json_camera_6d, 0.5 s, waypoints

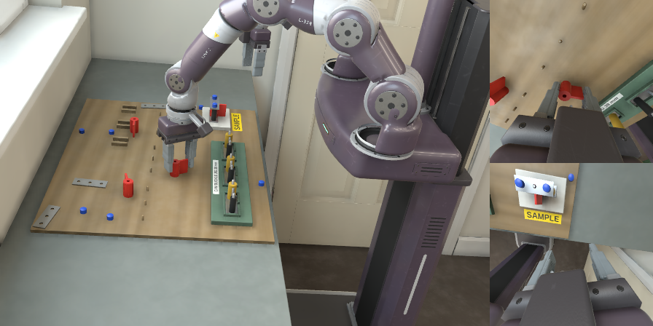R 21 -281 1652, -11 85 51, -38 -51 77, 68. L -158 0 1359, -10 85 52, 85 -20 49, 45. Base. Camera 759, 11 -85 -52
{"right": {"position": [0.021, -0.281, 1.652], "rotation": [-0.919, 0.111, -0.377, -0.379, -0.508, 0.774], "gripper": 0.068}, "left": {"position": [-0.158, 0.000, 1.359], "rotation": [-0.519, -0.491, 0.700, 0.849, -0.199, 0.491], "gripper": 0.045}, "base": [0.000, 0.000, 0.000]}

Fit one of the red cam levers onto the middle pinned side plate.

{"right": {"position": [0.021, -0.280, 1.652], "rotation": [-0.919, 0.111, -0.377, -0.379, -0.508, 0.774], "gripper": 0.068}, "left": {"position": [-0.158, 0.000, 1.360], "rotation": [-0.525, -0.488, 0.698, 0.845, -0.202, 0.494], "gripper": 0.034}, "base": [0.000, 0.000, 0.000]}
